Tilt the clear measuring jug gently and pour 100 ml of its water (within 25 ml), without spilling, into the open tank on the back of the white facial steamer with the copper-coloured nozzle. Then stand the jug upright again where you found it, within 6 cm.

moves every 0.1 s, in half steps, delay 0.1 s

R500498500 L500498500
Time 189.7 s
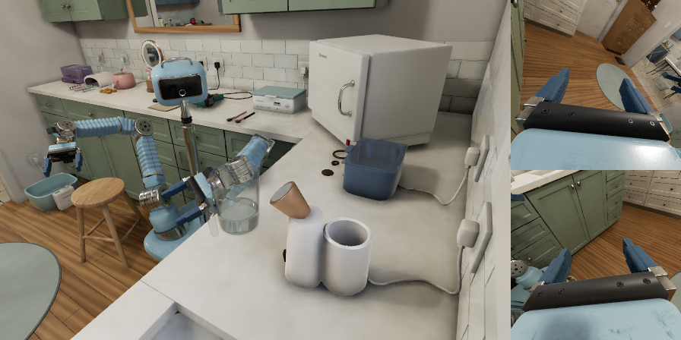C529 R310628493529536411405498469094e350629597 L427627426414527457450464579094e494629527

R500494500 L500494500
R500482500e500484500 L500482500e500484500
R502466499e500468500 L502468499e500468500
R502452499e500456500 L502452499e500456500
R502442499e501452497 L500444500e497454499
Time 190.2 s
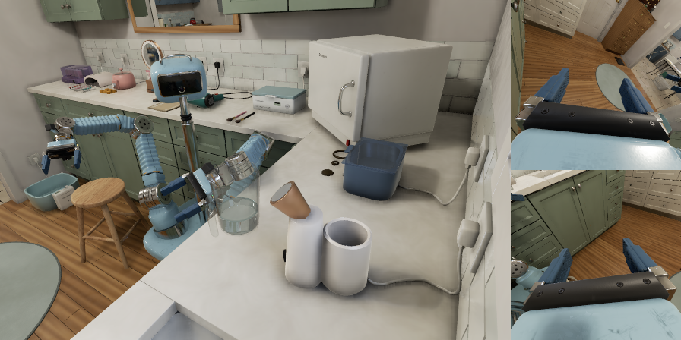C529 R310622493529536411405498469094e350624597 L427621426414527457450464579094e494624527

R500444500e501452497 L500444500e497452499
R500448500e499454498 L500448500e500454500
R500452500e500456500 L500452500e500456500
R500454500e500456500 L500454500e500456500
R500456500e501456502 L502458499e501456502
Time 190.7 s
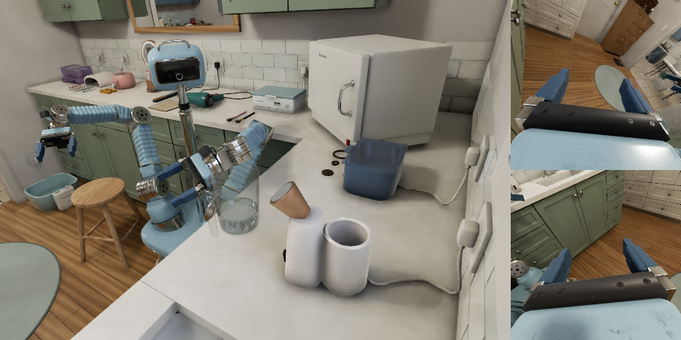C529 R310609493529536411405498469094e350613596 L427609426414527457450464579094e494613527

R500454500e501456502 L502454499e500454500
R503452501e501456502 L501452502e500456500
R502454499e500456500 L500454500e500456500
R500462500e499458503 L500464500e503458501
R500476500e500468504 L502476499e504468502
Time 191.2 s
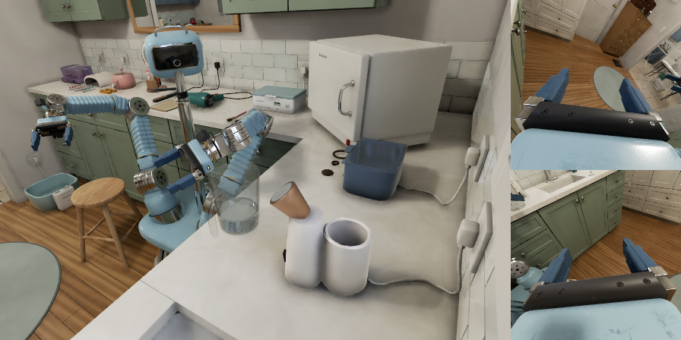C529 R310599493529536411405498469094e350602597 L427599426414527457450464579094e494602527

hold
hold
L500498500
hold
hold
L501498502502500496500
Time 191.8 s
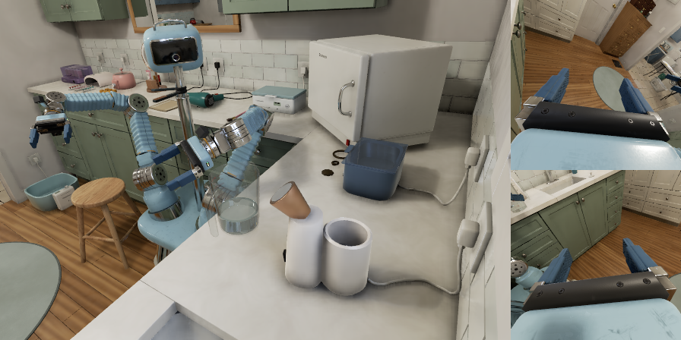C529 R310598493529536411405498469094e350600597 L427598426414527457450464579094e494600527

L504500502505500492491
L504500502507498484500
L506500501511498476490
L506500501514498470500
L507498496516498466489
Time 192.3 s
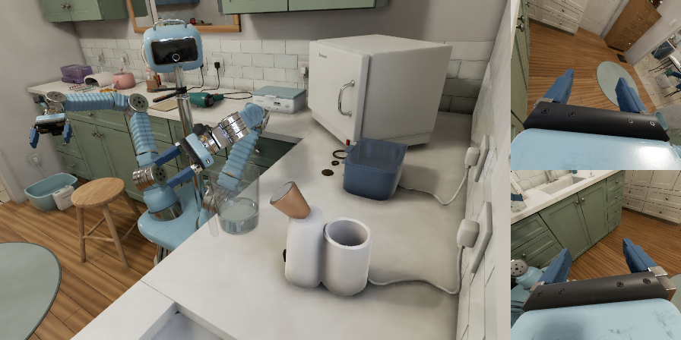C529 R310598493529536411405498469094e350600597 L428598426418540458445466576076e488596526

L507494489517498463500
L508488479518498461489
L508480464516498462500
L509474450517500463491
L509464428515500467500
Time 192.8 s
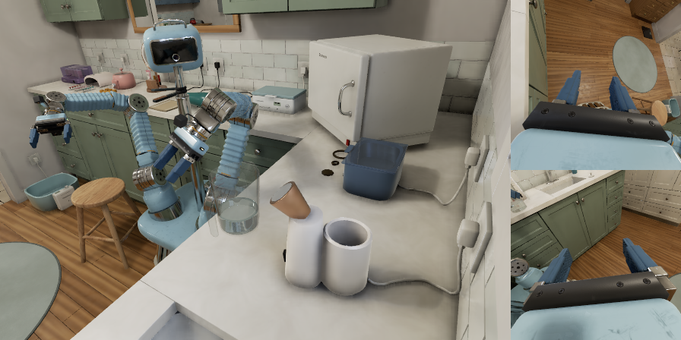C529 R310598493529536411405498469094e350600597 L430595421437569465434475571047e478587511

L512456410511500469494
L519450398505500478500
L524448395501502487497
L532448397496504498500
L543450400490504504500
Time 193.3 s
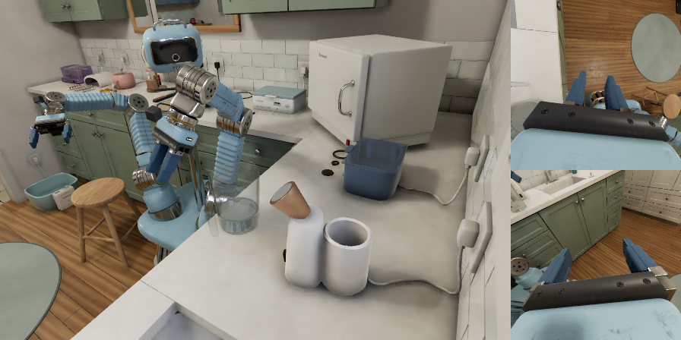C529 R310598493529535411405498469094e350600597 L434584399452583471430483570036e474585474

L560454411481504512500
L578458425477506519500
L595466448473506524500
L605476472472506527500
L610486499470504528500
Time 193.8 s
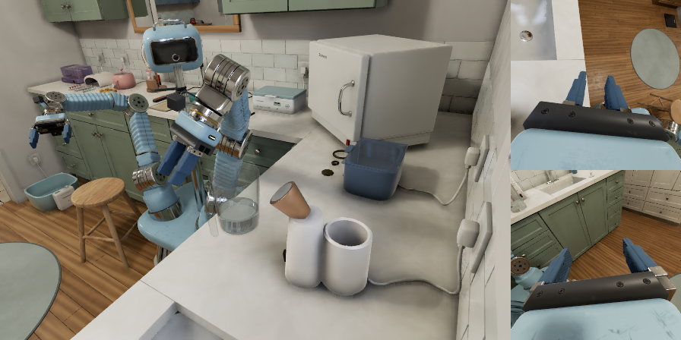C529 R310598493529536411405498469094e350600597 L453576380440570462436486575036e477590460

L611494515470502528500
L608500529473502524500
L603504537476500522500
L585506538481500519500
L566506534483500515500
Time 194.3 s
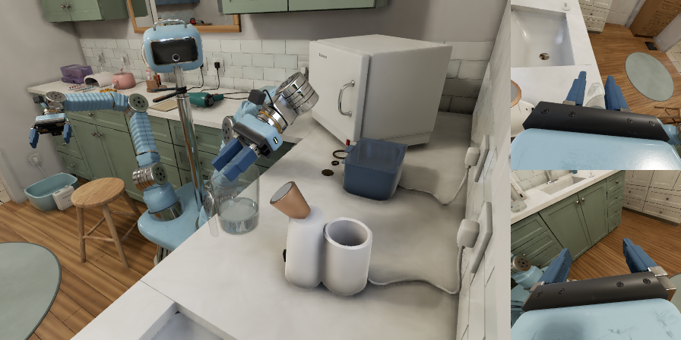C529 R310598493529536411405498468094e350600597 L479576386427546449439490579036e480587472

L544504525489502509500
L527504516494502506500
L513502509
hold
hold
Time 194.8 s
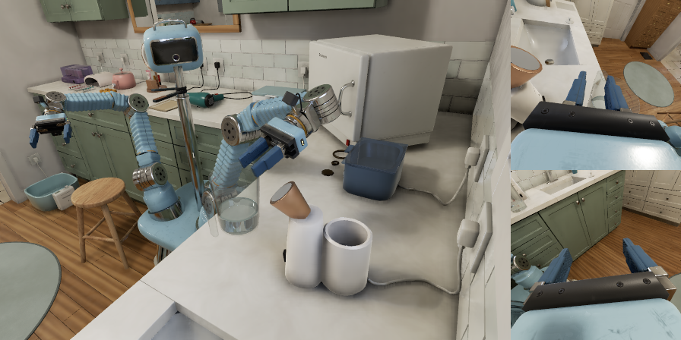C529 R310598493529536411405498469094e350600597 L488577391424537447440492580036e480587473

hold
hold
L500496500
hold
hold
L499496503
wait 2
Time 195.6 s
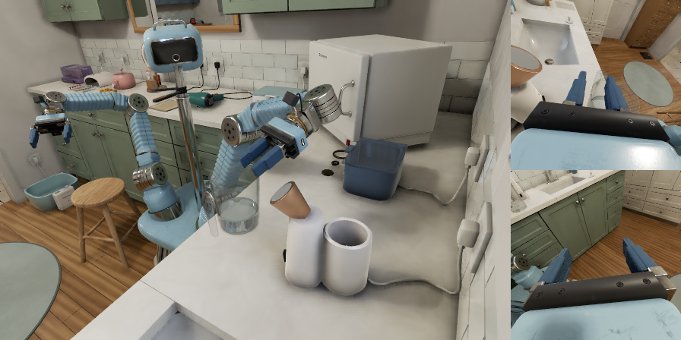C529 R310598493529536411405498469094e350600597 L487577390424537447441492580036e480587473

hold
L497506499501502497500
L494516499503504493500
L490526499509510487500
L487534499512514481500
L483542496512516478500
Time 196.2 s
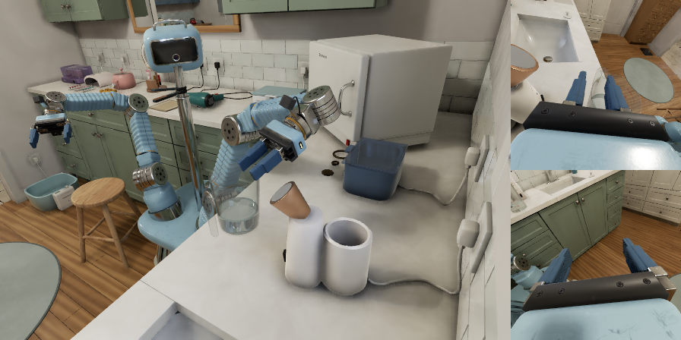C529 R310598493529536411405498469094e350600597 L486581390424544452444492582036e481587471

L478546495510514482500
L480544494507508489500
L480538494
L485526495
L491514496
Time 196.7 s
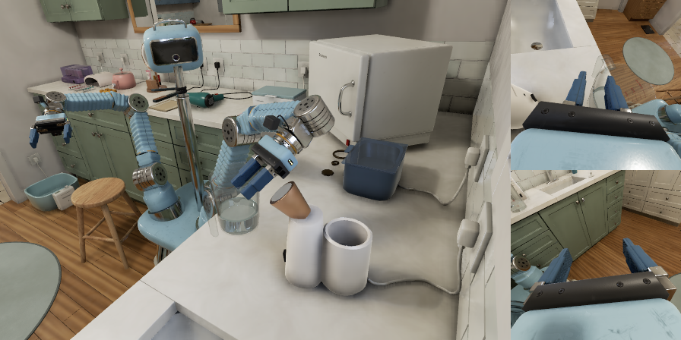C529 R310598493529536411405498469094e350600597 L481592388426554461450493586036e480587472

hold
hold
hold
L500498500500500500464
hold
hold
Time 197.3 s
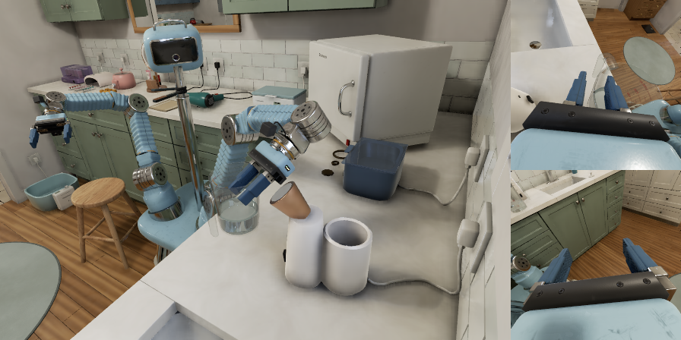C529 R310598493529536411405498469094e350600597 L480593388426554461450493586022e480587472

hold
hold
hold
hold
hold
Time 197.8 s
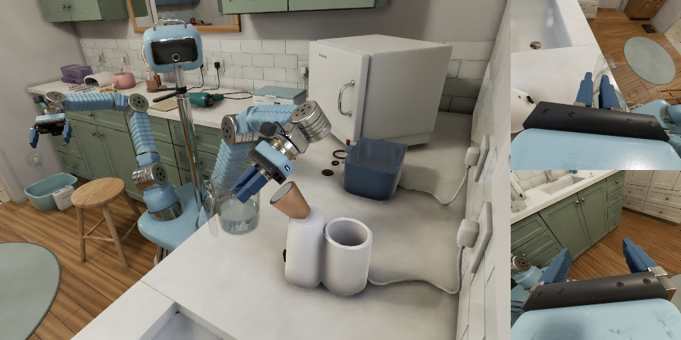C529 R310598493529536411405498469094e350600597 L480593388426554461450493586017e480587472

L502498503500498500500
L504498502500492500500
L509498504501482502500
L515498505503474501500
L519498507503468501500
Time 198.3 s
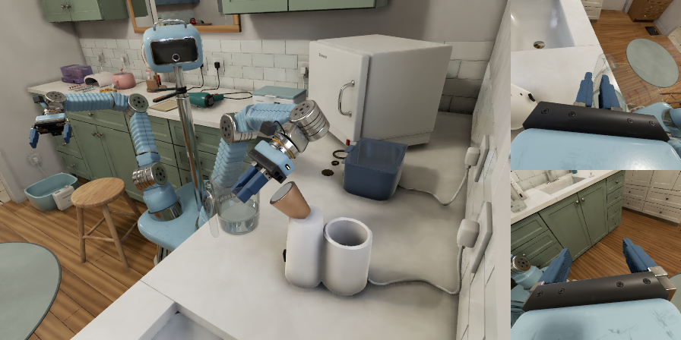C529 R310598493529536411405498469094e350600597 L481593388429554455443494582017e477585477

L519498507501464502500
L520498509501460502500
L521498511501460502500e456486551
L519498512501460502500
L517498513501460502500
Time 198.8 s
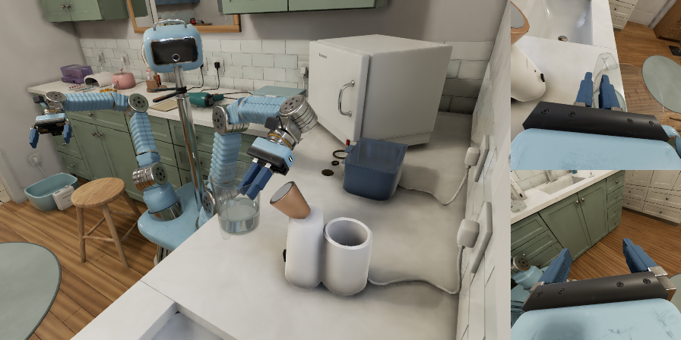C529 R310598493529536411405498469094e350600597 L486593389446554435420494560017e468582489

L516498514501460502500
L517498515501460502500
L517498515501460502500
L515498517501460502500
L512498516501460502500
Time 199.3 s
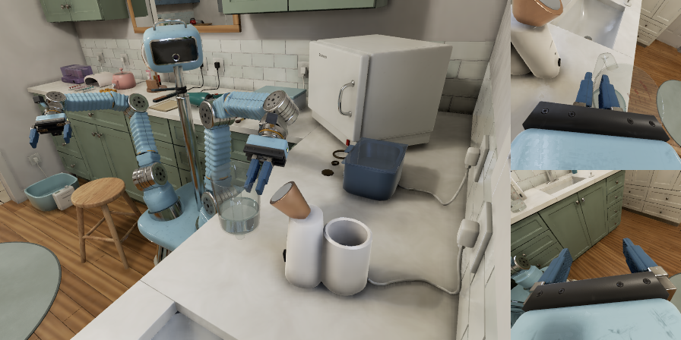C529 R310598493529536411405498469094e350600597 L490593393471554421405494530017e456581499

L511496517501460502500
L510496520501460502500
L510496520498460501500
L508498521498460501500
L507498519501462502500e422512497
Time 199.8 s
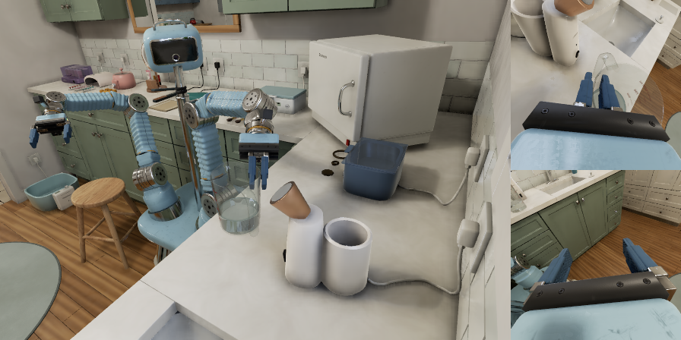C529 R310598493529536411405498469094e350600597 L493593397500554416400494496017e440582503

L506498520501462502500
L503498519498460501500
L502498522498460501500
L503498519499462503500
L502498518501466502500
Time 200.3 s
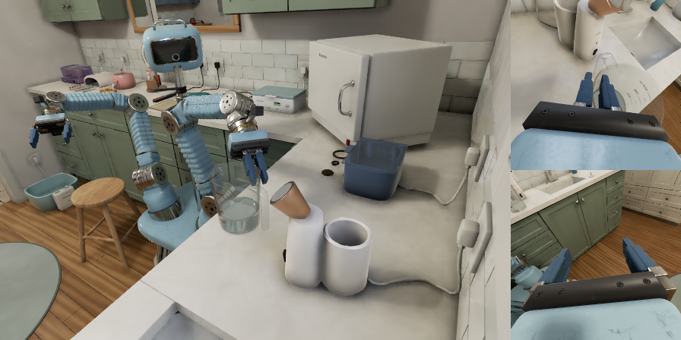C529 R310598493529536411405498469094e350600597 L494593402527554421407494464017e421587499

L501498516498470501500
L500498512498478501500
L503498508498484501520
hold
hold
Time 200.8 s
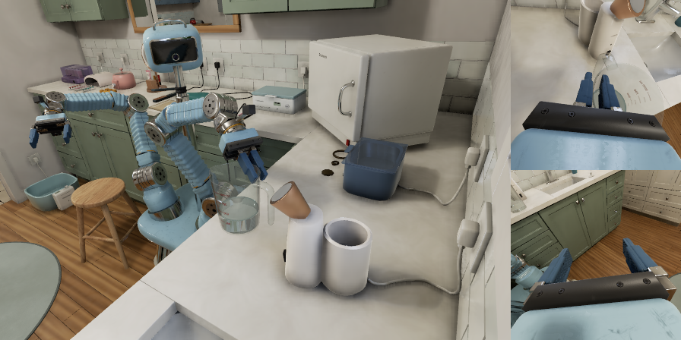C529 R310598493529536411405498469094e350600597 L494593405543554428416493446029e411591494

hold
hold
hold
hold
hold
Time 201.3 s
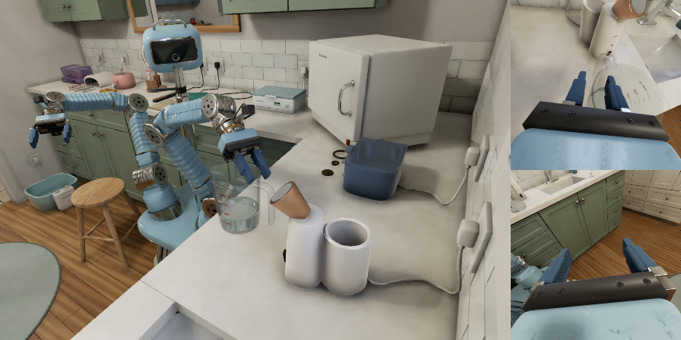C529 R310598493529536411405498469094e350600597 L494593405543554428417493445037e411591494

hold
L506500501
hold
L503498501
hold
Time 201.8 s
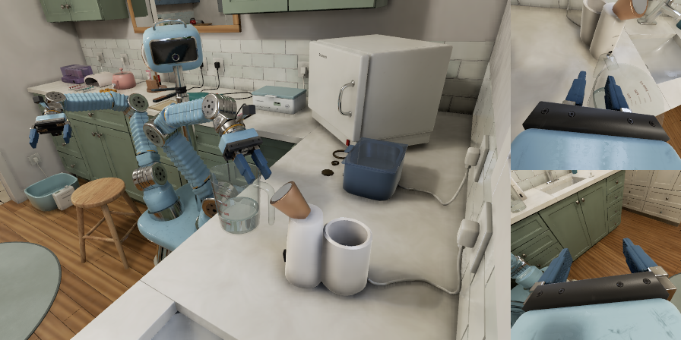C529 R310598493529536411405498469094e350600597 L494593405543554428417493445037e412591494

hold
L502488503
L503472505
L509448506496508498500
L514432508495518496500
